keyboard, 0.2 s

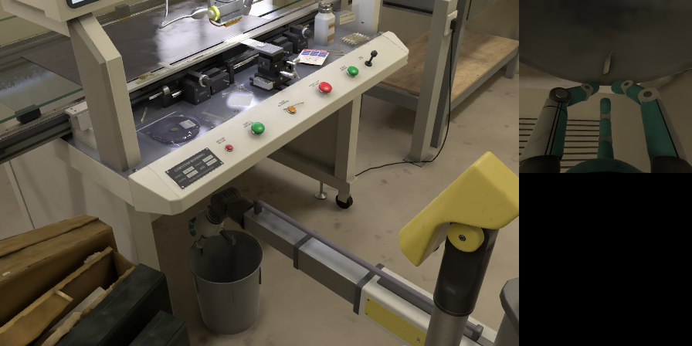R -230 1141 1258, -44 84 31, -83 -25 -49, 22, tips 0 -20 147, 16 9 147, -16 9 147. Camera 1432, -2 58 82, 100 3 0

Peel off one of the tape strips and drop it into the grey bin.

> a6 w5 x1 thumb 0 1 -1
